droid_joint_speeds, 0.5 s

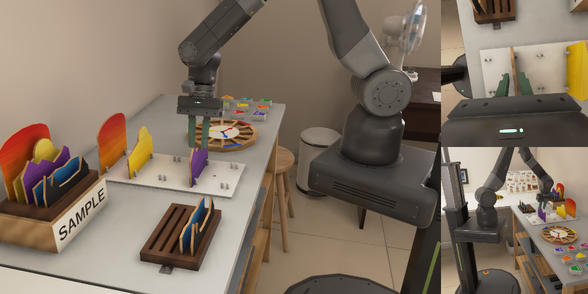R joints -35 39 96 26 45 -96, 421 267 903, -13 28 -95, 92 39 0, 22. Torso joints 477. Base. Camera -206 981 1344, 55 -71 -43, -79 -61 0

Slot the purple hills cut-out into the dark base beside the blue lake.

[-0.01, 0.07, 0.01, 0.04, -0.08, -0.05, 0.80, 0.000, 0.000, 0.000, 0.000]
